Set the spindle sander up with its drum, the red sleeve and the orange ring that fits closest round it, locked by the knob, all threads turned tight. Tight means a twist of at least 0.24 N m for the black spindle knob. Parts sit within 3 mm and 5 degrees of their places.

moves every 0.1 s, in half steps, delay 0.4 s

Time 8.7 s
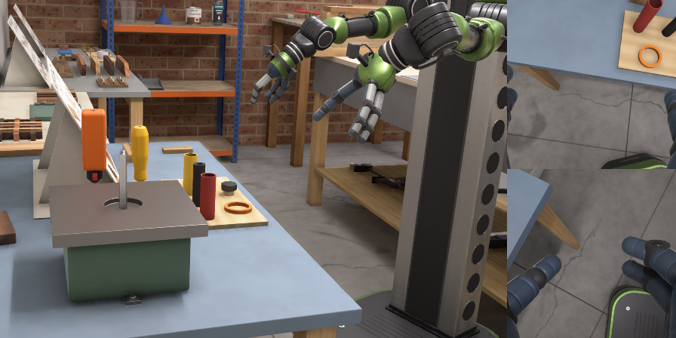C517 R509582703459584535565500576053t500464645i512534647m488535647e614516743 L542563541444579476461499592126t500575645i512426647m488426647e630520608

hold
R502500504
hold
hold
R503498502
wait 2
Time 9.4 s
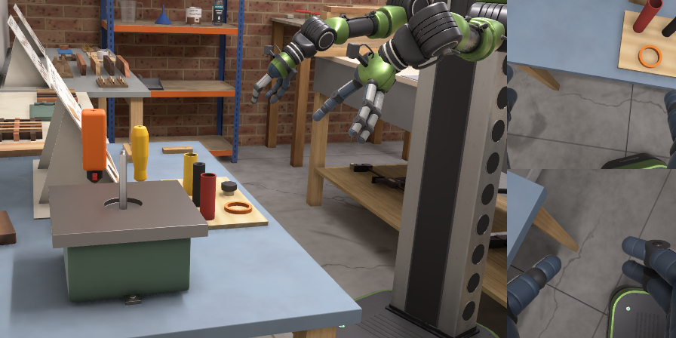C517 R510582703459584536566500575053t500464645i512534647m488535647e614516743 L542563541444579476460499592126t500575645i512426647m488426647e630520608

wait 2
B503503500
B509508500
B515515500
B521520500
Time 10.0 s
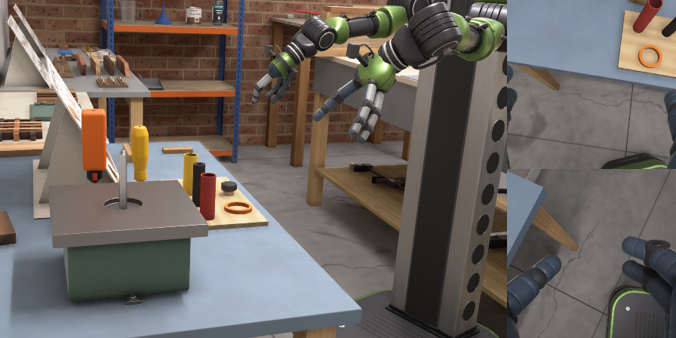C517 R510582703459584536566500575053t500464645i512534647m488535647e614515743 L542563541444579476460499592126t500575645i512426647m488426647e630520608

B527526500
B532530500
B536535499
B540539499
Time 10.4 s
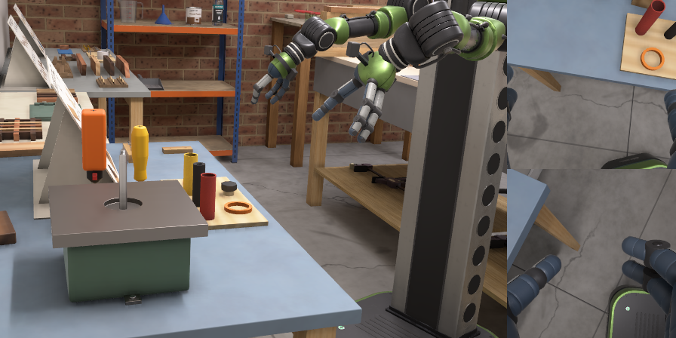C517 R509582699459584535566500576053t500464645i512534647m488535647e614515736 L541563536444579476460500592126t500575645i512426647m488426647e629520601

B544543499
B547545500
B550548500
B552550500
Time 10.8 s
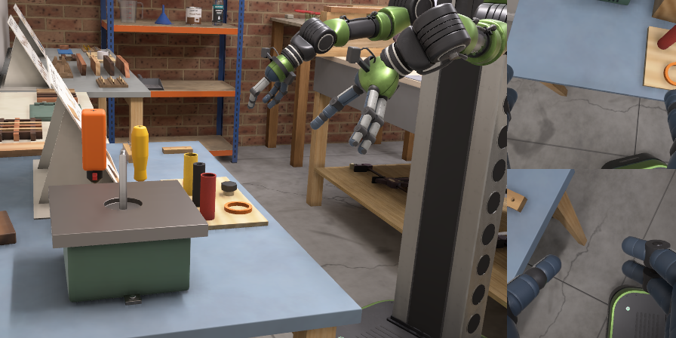C517 R507582679459584536566500575053t500464645i512534647m488535647e611515716 L538563516444579476461500592126t500575645i512426647m488426647e626520580

B553551499
B554551499
B554551500
B553550500
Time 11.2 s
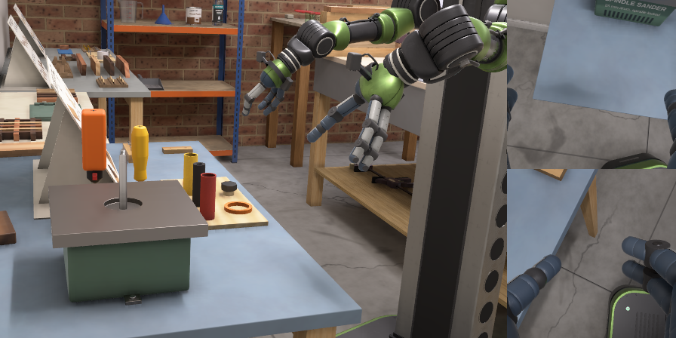C517 R503582652459584536566500575053t500464645i512534647m488535647e607515687 L535563489444579476461500592126t500575645i512426647m488426647e623520552

B550549499
R500500503 B548547499
B545544500
B542540500
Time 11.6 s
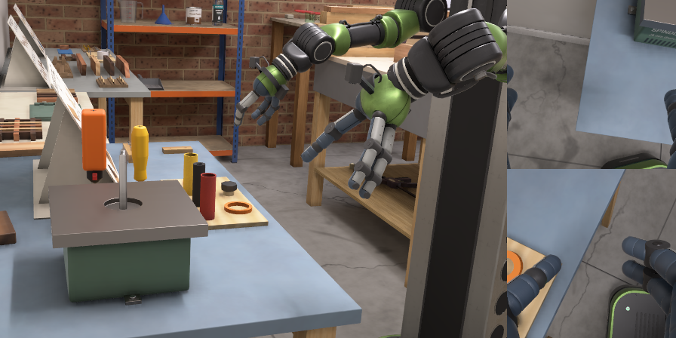C517 R499582621459584536566500575053t500464645i512534647m488535647e603515657 L530563458444579477461499592126t500575645i512426647m488426647e618520521

B538536500
B534532499
B528527500
B523522500
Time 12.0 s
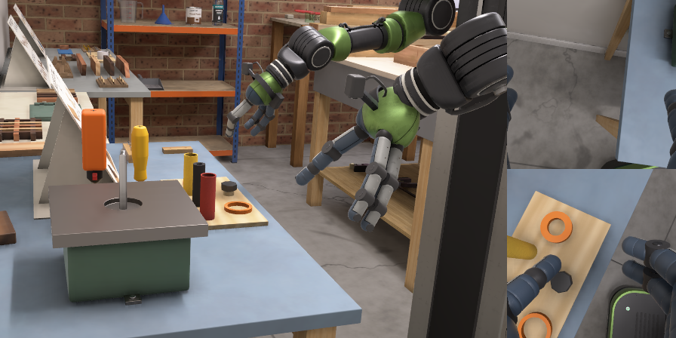C517 R496582594459584536566500575053t500464645i512534647m488535647e600515630 L527564431444579477461499592126t500575645i512426647m488426647e615520495

B517516500
B511511499
B505505500
hold
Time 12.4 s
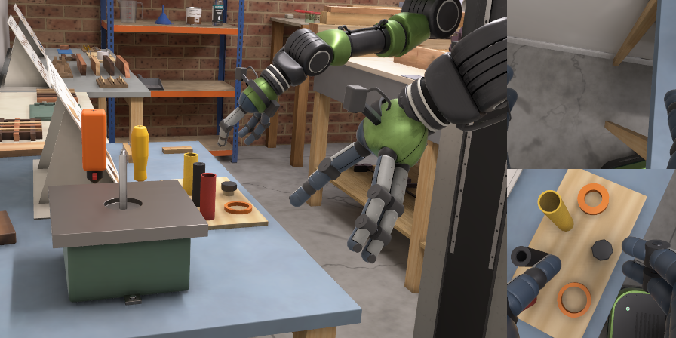C517 R493582575459584536566500575053t500464645i512534647m488535647e598515613 L524564412444579477461499592126t500575645i512426647m488426647e613520478

hold
hold
hold
hold
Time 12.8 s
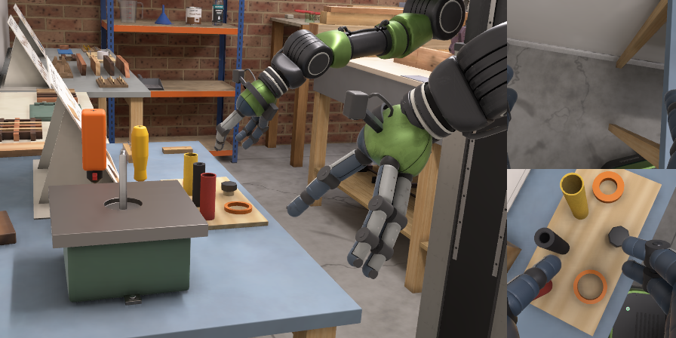C517 R493582570459584536566500575053t500464645i512534647m488535647e597515609 L523564407444579477461499592126t500575645i512426647m488426647e612520474

hold
hold
hold
hold
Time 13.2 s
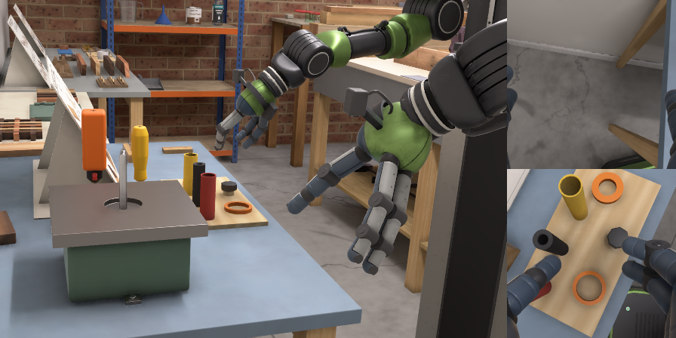C517 R492582571459584536566500575053t500464645i512534647m488535647e597515609 L523563408444579477461500592126t500575645i512426647m488426647e612520474

hold
hold
hold
R503480502498500503500
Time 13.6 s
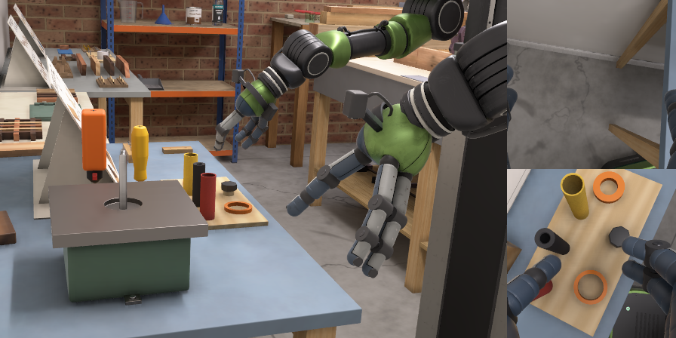C517 R492582570459584536566500575053t500464645i512534647m488535647e597515609 L523563407444579477461499592126t500575645i512426647m488426647e612520474

R508460503495498506500
R503438502494494508500
R496432499494490508500
R473458490496488505500
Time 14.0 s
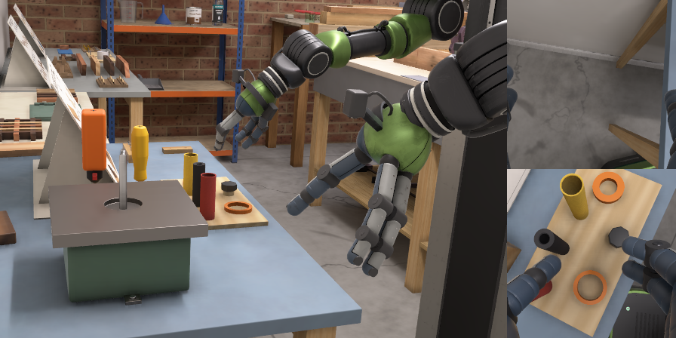C517 R492581570459584536566500575053t500464645i512534647m488535647e597515609 L523563407444579477461499592126t500575645i512426647m488426647e612520474

R450494483499488502500
R432532474502490497500
R428554476505494494500
R438554479505496494500
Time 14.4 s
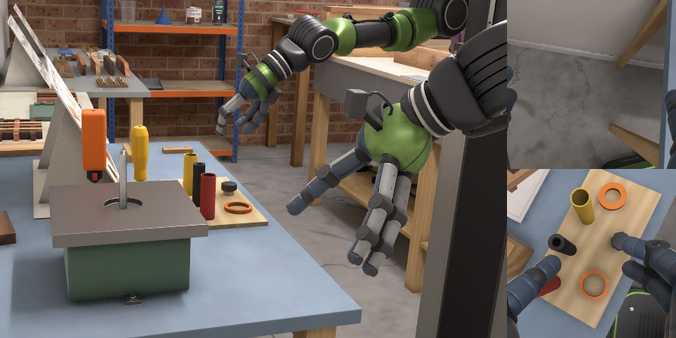C517 R492572570454583531562505578053t500464645i512534647m488535647e601513610 L523563407444579477461499592126t500575645i512426647m488426647e612520474

R454544485504498495500
R475526494502500497500
hold
hold
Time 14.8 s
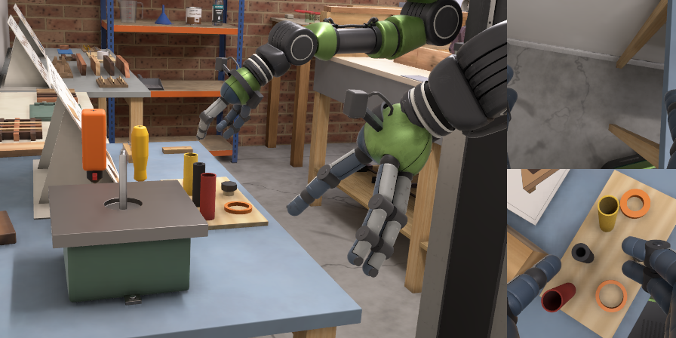C517 R480579566455584531559502581053t500464645i512534647m488535647e592519602 L523563407444579477461499592126t500575645i512426647m488426647e612520474

hold
hold
hold
R499518502t500505500i500495500m500495500
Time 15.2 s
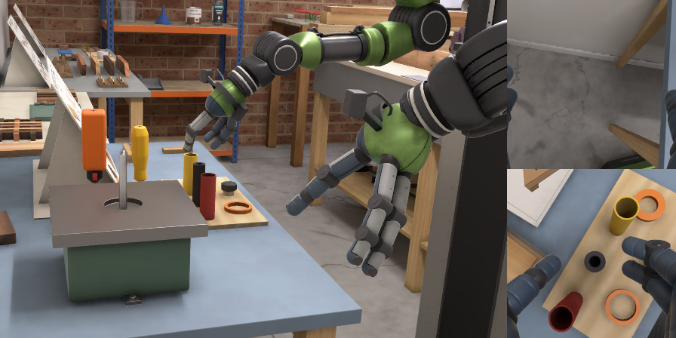C517 R477582565456584532559500581053t500464645i512534647m488535647e588521599 L523563407444579477461499592126t500575645i512426647m488426647e612520474

R500536503
R500558503t500505500i500495500m500495500
R500566503t500505500i500495500m500495500
R500564503t500505500i500495500m500495500
R500554503t500505500i500495500m500495500
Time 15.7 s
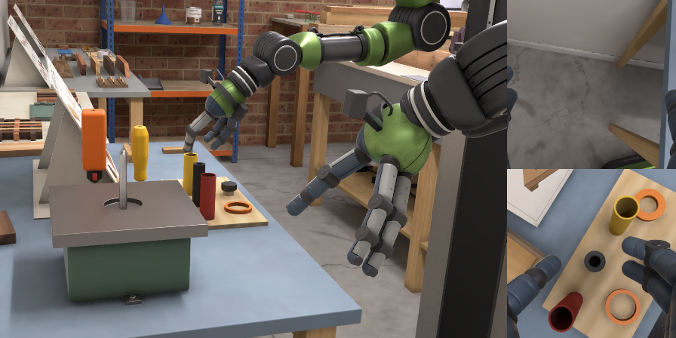C517 R477583565456584532559500581050t500466646i512533647m488533647e587521599 L523563407444579477461499592126t500575645i512426647m488426647e612520474

R502536501t500505500i500495500m500495500
Rt500505500i500495500m500495500
Rt500505500i500495500m500495500
Rt500505500i500495500m500495500
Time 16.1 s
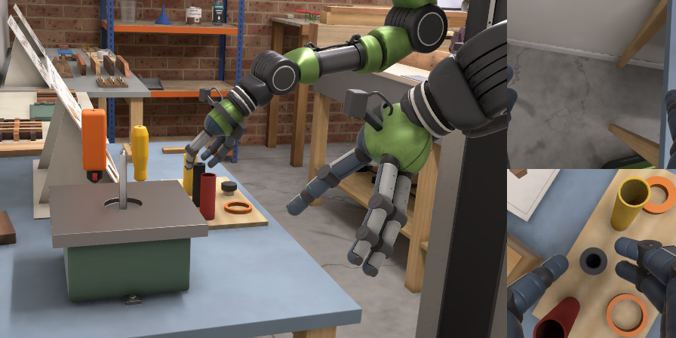C517 R477594565456584532559500581038t500472645i512527647m488527647e585522598 L523563407444579477461499592126t500575645i512426647m488426647e612520474

R502500501t500505500i500495500m500495500
Rt500505500i500495500m500495500
Rt500505500i500495500m500495500
Rt500502499i500498499m500498499
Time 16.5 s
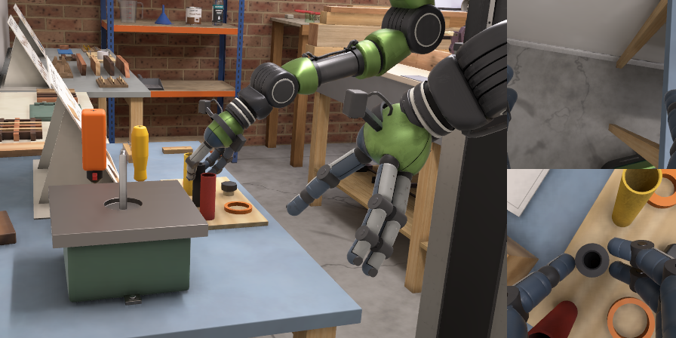C517 R477597565456584532559500581026t500478645i512521647m488521647e585522598 L523563407444579477461499592126t500575645i512426647m488426647e612520474

R502502501t500507497i500495498m500495498
R502498501t500512495i500491496m500491496
R500480503t500513494i500490496m500490496
R500456503500498500500t500513495
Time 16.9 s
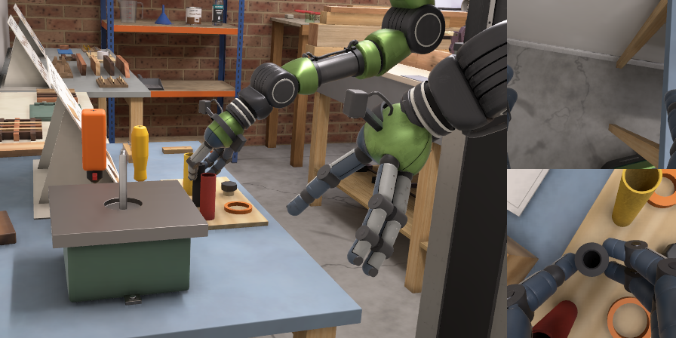C517 R477597565456584532559500581019t500482646i512517647m488518647e584522598 L523563407444579477461499592126t500575645i512426647m488426647e612520474

R502428501500494500500
R501406498500490500500t500511496i500490497m500490497
R500386493500484500500
R500372487500478500500
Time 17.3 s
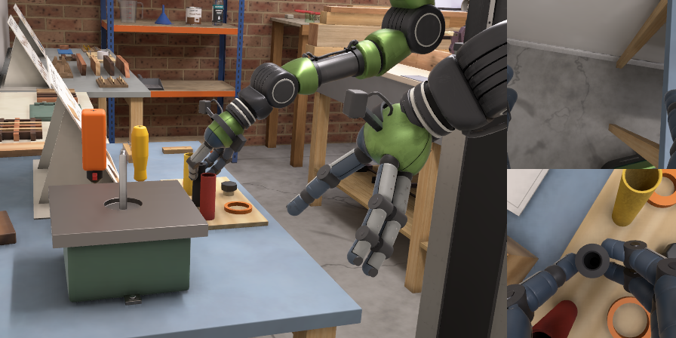C517 R477596565456584532559500581017t500483645i512517646m488517646e585522598 L523563407444579477461499592126t500575645i512426647m488426647e612520474

R498364479500472500500
R496364469501466498500
R492368457500462497500
R489372444500460497500
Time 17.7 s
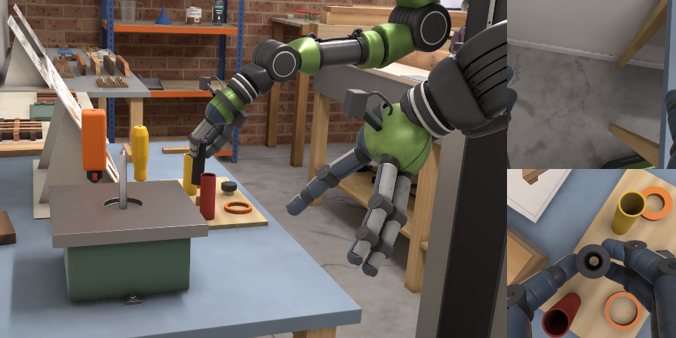C517 R477580564454584529554500584017t500483645i512517646m488517646e589520599 L523563407444579477461499592126t500575645i512426647m488426647e612520474

R486380432500460497500
R484388421500458497500
R482400407500456497500
R481412396500456497500
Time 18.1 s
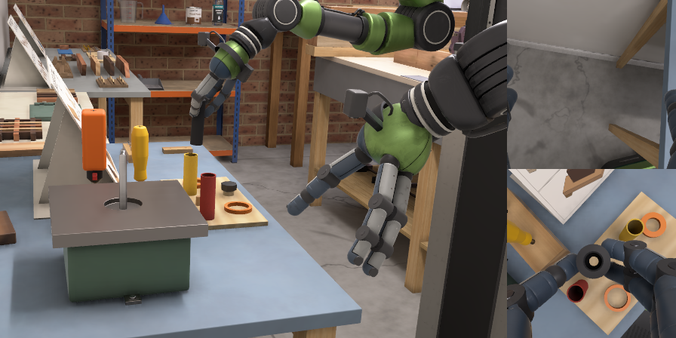C517 R476558558450584520536500593017t500483645i512517646m488517646e587521597 L523563407444579477461499592126t500575645i512426647m488426647e612520474

R478430386500456497500
R477444378500456497500
R476460372498458499500
R475474369498458499500
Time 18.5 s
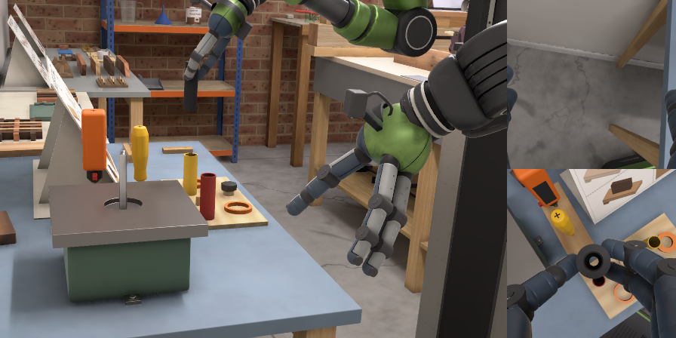C517 R472540544448585507513499599017t500483645i512517646m488517646e573525592 L523563407444579477461500592126t500575645i512426647m488426647e612520474

R475494366498462499500
R475512369500464497500
R476534375500468497500
R478552389498470499500
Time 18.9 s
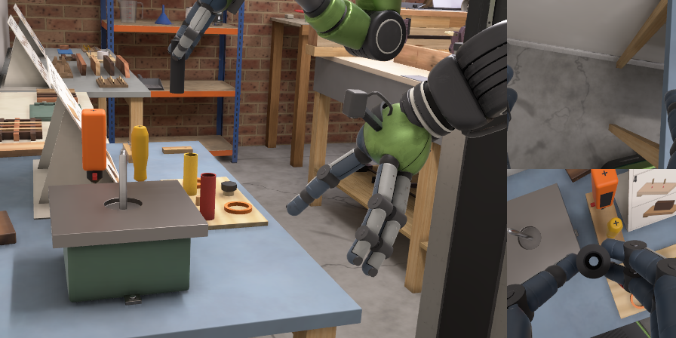C517 R468531523449586495488499599017t500483645i512517646m488517646e556525583 L523563407444579477461500592126t500575645i512426647m488426647e612520474

R485562419498478499500
R492562451498484499500
R497544480
hold
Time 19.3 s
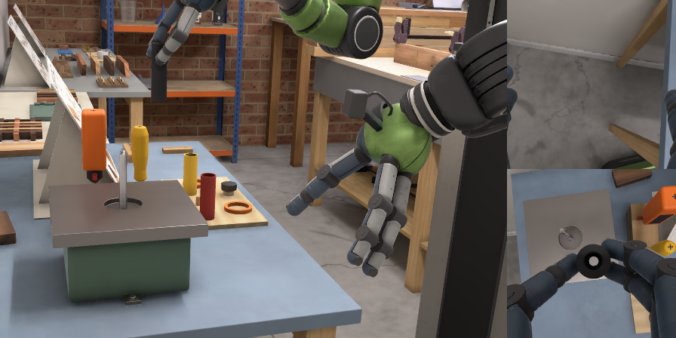C517 R464534501452587485468499595017t500483645i512517646m488517646e545523573 L523563407444579477461500592126t500575645i512426647m488426647e612520474

hold
hold
hold
R480504493
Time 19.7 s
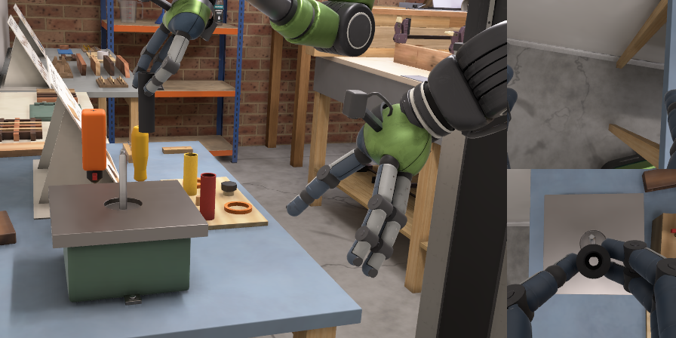C517 R462543492454587480460499592017t500483645i512517646m488517646e544522571 L523563407444579477461499592126t500575645i512426647m488426647e612520474

R464508485500500503500
R454514481502500504500
R459518482
R476524489503500502500
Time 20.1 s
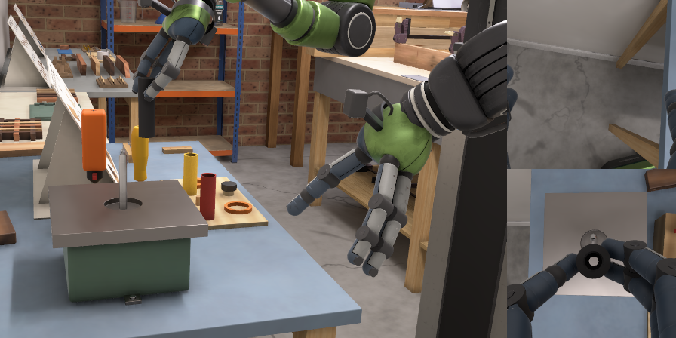C517 R461544492454587480460500591017t500483645i512517646m488517646e543522571 L523563407444579477461499592126t500575645i512426647m488426647e612520474

R488526496
R499530502
R502532501
R502542501
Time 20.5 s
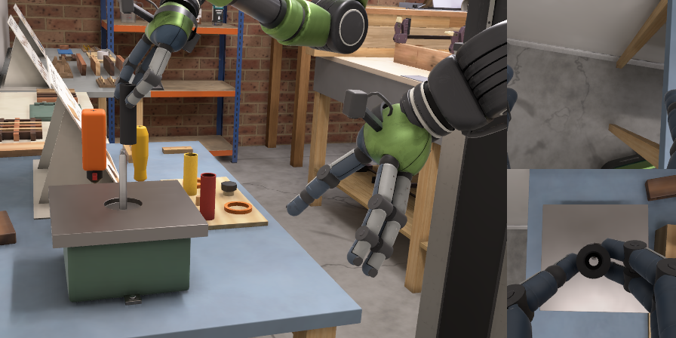C517 R454547488453586481460498591017t500483645i512517646m488517646e539521568 L523563407444579477461499592126t500575645i512426647m488426647e612520474

R502554501
R502568501
R502574501
R502574501
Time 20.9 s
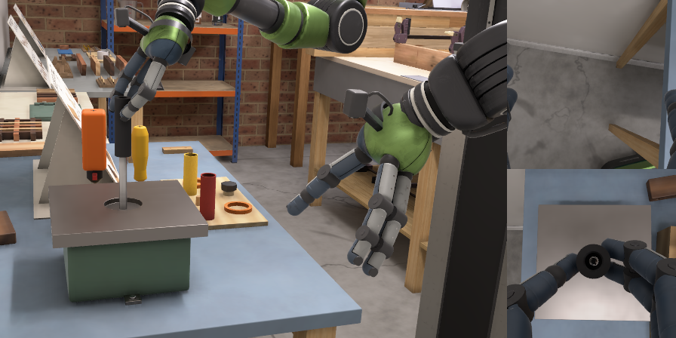C517 R454553488453586482460497591017t500483645i512517646m488517646e539521568 L523563407444579477461499592126t500575645i512426647m488426647e612520474

R503570502
R502556504
R503540502
R502520501
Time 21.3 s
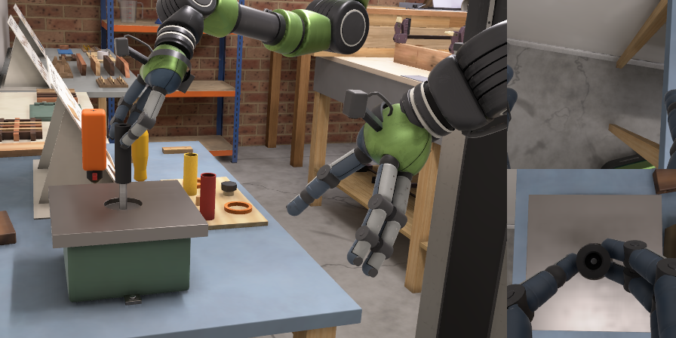C517 R454565488453586482460497591017t500483645i512517646m488517646e540521569 L523563407444579477461499592126t500575645i512426647m488426647e612520474

R502508501
hold
hold
Rt500508497i500492497m500492497
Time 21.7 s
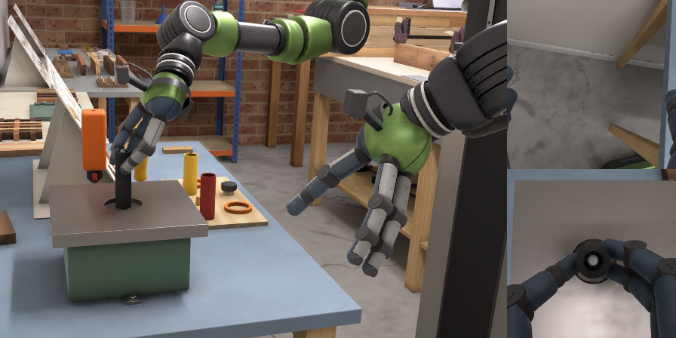C517 R454573488453586482460497591017t500483645i512517646m488517646e540521569 L523563407444579477461499592126t500575645i512426647m488426647e612520474

R502498501t500503499i500497499m500497499
Rt500499500i500501500m500501500
R502494501t500498500i500502500m500502500
R500478503t500497500i500503500m500503500
R500458503t500496500i500504500m500504500
R500440503t500488500i500512500m500512500
R504428505t500486501i500514500m500514500
R512418524500498500500m500511500
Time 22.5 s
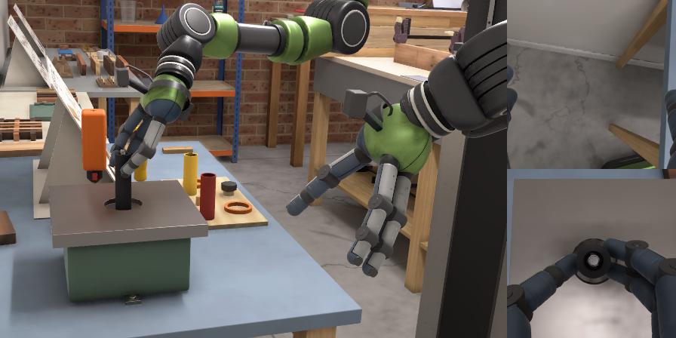C517 R454572488453586482460497591021t500481645i512519647m488519647e540521569 L523563407444579477461499592126t500575645i512426647m488426647e612520474

R522410547499496502500
R535414576497494500500t500497500
R547424598497494500500
R555444613497494500500
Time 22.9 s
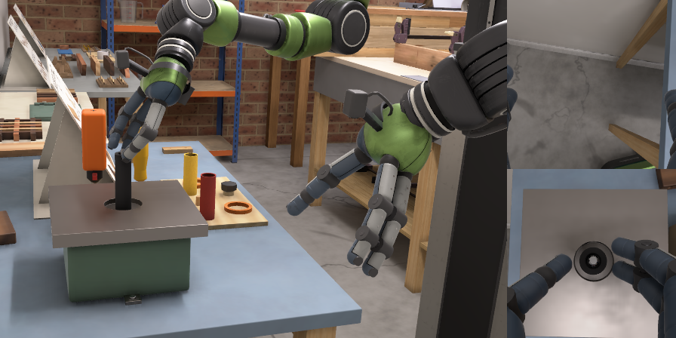C517 R454563488452586482459497591044t500469645i512530647m488530647e541521569 L523563407444579477461499592126t500575645i512426647m488426647e612520474

R559462621499494502500
R561484625499492502500
R560500627499492502500
R561522625500492500500
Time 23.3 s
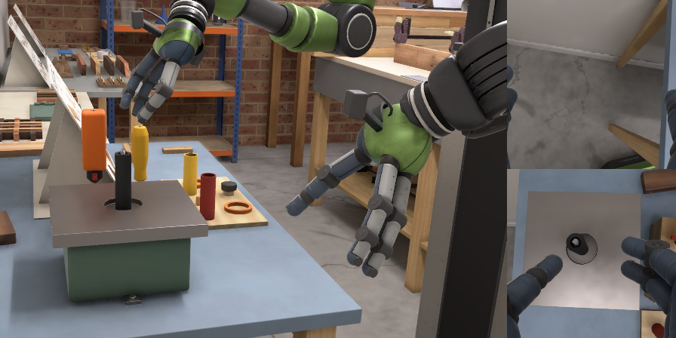C517 R460549501453586479457498590052t500465646i512534647m488534647e549524577 L523563407444579477461499592126t500575645i512426647m488426647e612520474

R559540621499492502500
R553562612499492502500
R549582602497492500500
R542600584497492500500
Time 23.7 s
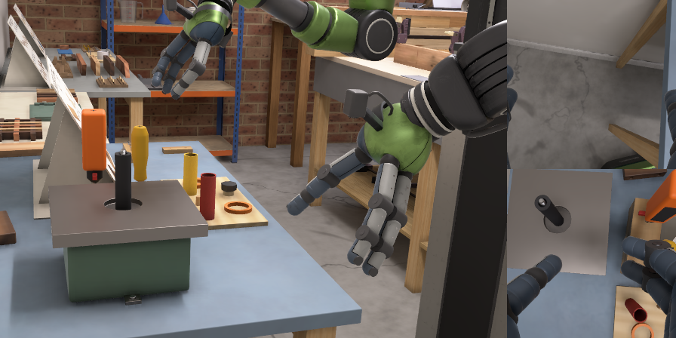C517 R470546521453585476453499588052t500465646i512534647m488534647e564525587 L523563407444579477461499592126t500575645i512426647m488426647e612520474

R534614568500492500500
R525624551500494500500
R516626535500494500500
R510612523
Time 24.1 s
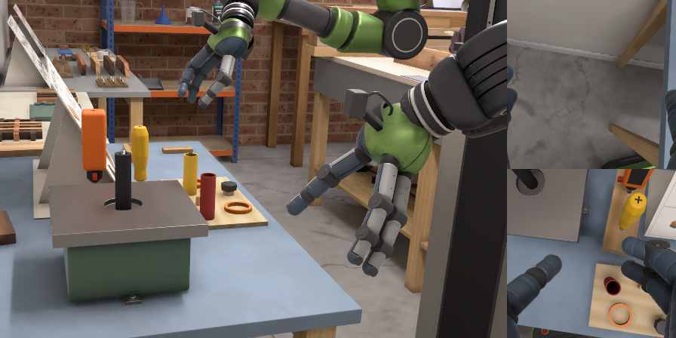C517 R478557539454584472448500586052t500465646i512534647m488534647e579524590 L523563407444579477461499592126t500575645i512426647m488426647e612520474

R508586513
R504552505
R503524502
hold
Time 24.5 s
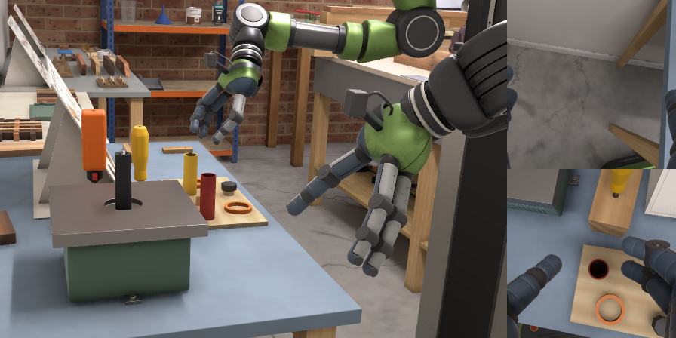C517 R482577547455584470445500583052t500465646i512534647m488534647e583523588 L523563407444579477461499592126t500575645i512426647m488426647e612520474

hold
hold
R502512501t500505500i500495500m500495500
R502526501
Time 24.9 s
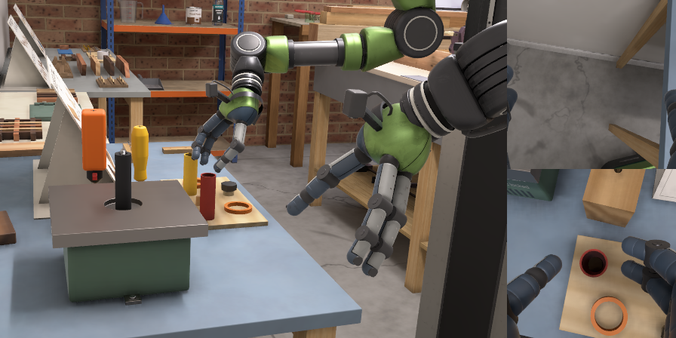C517 R483586548455584470444500583052t500465646i512534647m488534647e583523588 L523563407444579477461499592126t500575645i512426647m488426647e612520474

R502542501t500505500i500495500m500495500
R499548502t500505500i500495500m500495500
R502548501t500505500i500495500m500495500
R500540503t500505500i500495500m500495500
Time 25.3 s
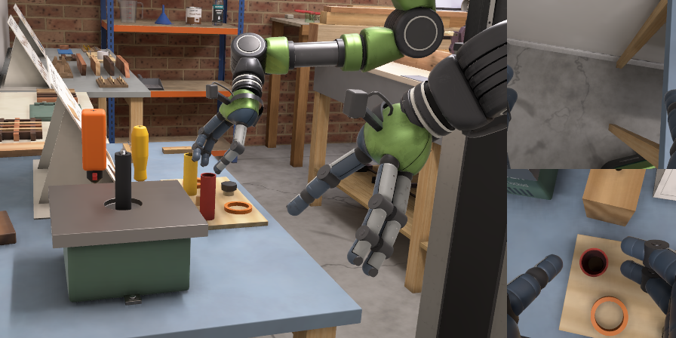C517 R483588548455584470445500583046t500468646i512531647m488531647e582523588 L523563407444579477461499592126t500575645i512426647m488426647e612520474

R502526501t500505500i500495500m500495500
Rt500505500i500495500m500495500
Rt500505500i500495500m500495500
Rt500505500i500495500m500495500
